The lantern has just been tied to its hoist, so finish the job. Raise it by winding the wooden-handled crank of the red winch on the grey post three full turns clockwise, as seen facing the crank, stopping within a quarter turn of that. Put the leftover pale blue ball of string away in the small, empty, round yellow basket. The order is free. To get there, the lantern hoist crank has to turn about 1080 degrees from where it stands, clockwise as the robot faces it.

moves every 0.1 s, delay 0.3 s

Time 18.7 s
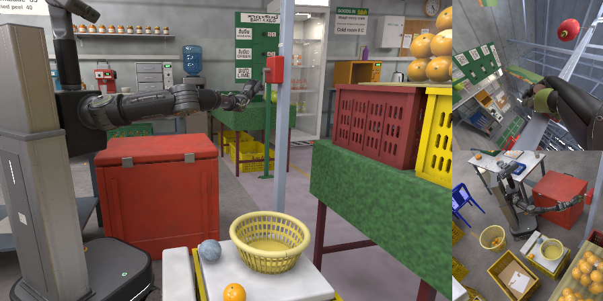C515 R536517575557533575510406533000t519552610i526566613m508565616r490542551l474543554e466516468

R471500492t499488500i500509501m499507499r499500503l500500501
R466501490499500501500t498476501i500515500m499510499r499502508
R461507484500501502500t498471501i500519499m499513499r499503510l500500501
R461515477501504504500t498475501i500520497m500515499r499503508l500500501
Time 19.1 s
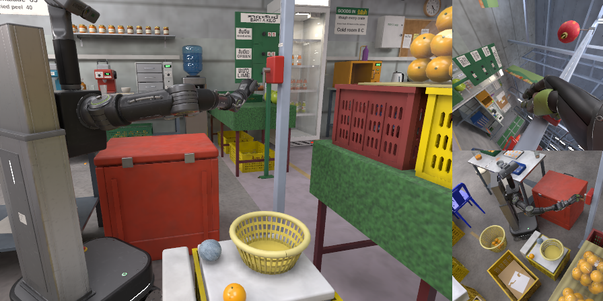C515 R531516574557533575510407534003t519548611i526568613m508566616r490542550l474543554e466516463

R468526469503507508500t499479501i500518496m500517499r499501504l500501503
R477534463504510511500t499481501m500517500r499502503
R484540460505511512500t500483501m500517500l500501502
R486542460505511512500t500488500m500511500r500501502
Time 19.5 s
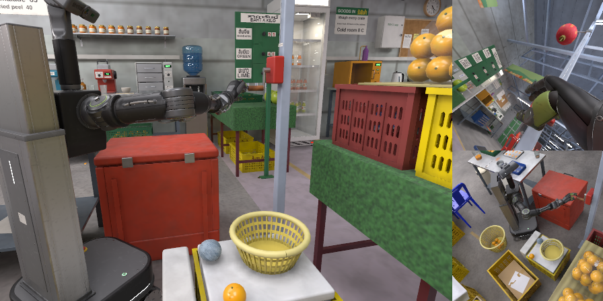C515 R516518568558535574513407533047t517522612i526589613m507580615r489544560l474543555e464519451

R488543461505511512500
R490544462505511512500
R492547462505512513500
R493547463505512512500e488508483
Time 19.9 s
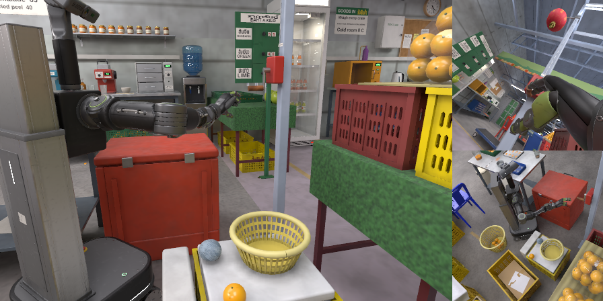C515 R508532552562539568532408523084t516500614i526600610m507601615r488546563l474544558e460529438

R495548464504512512500
R496549465504511512500
R496549466505511512500
R495548465505511512500
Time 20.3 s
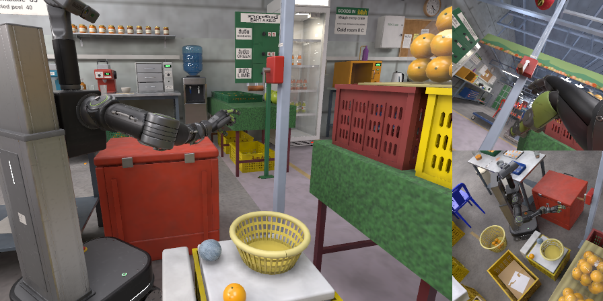C515 R505548539565544562547413512084t516498613i526600609m507602614r488546563l474544558e454535430

R494546464505511512500
R492546463504511512500
R490543462504511511500
R488541461504511511500
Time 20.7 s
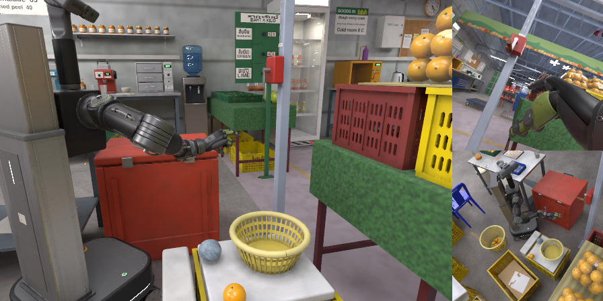C515 R502569523566551555563423496084t516498613i526600609m507602614r488546563l474544558e451537427

R486539460505511511500
R485538459505511512500
R483537458505511512500
R482535457504512512500
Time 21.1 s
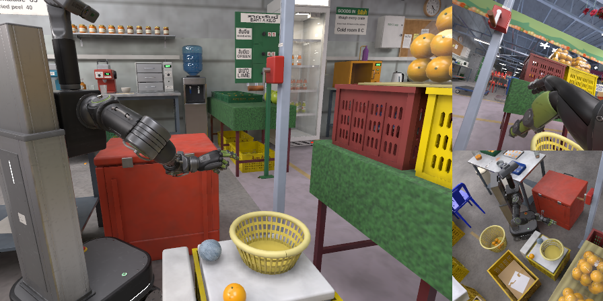C515 R499587508565558548573434481084t516498613i526600609m507602614r488546563l474544558e448538424

R481534457504512512500e479504485
R481532457505512512500
R480531457505512512500
R479530456505512512500
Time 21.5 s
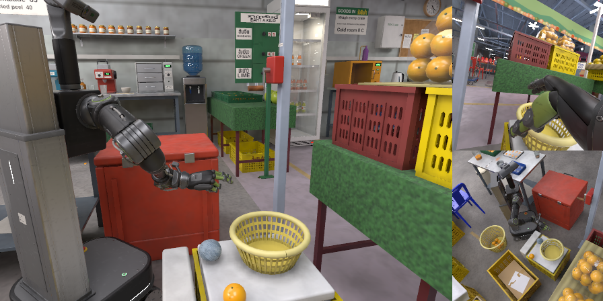C515 R492602490562565543578449465084t516498613i526600609m507602614r488546563l474544558e442539419

R479529457505511512500
R480526459505511512500e480494489
R483522465504510511500e481494490
R486518470504509509500
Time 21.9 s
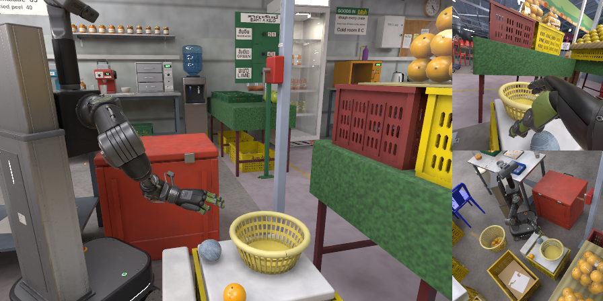C515 R484615473558572538578465449084t516498613i526600609m507602614r488546563l474544558e433539413

R490513478503506506500
R492509485502504504500
R496504493500502503500
hold
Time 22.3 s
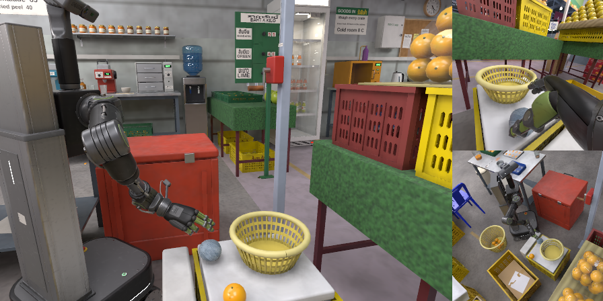C515 R476624458552578536574480436084t516498613i526600609m507602614r488546563l474544558e426537409

hold
hold
hold
hold
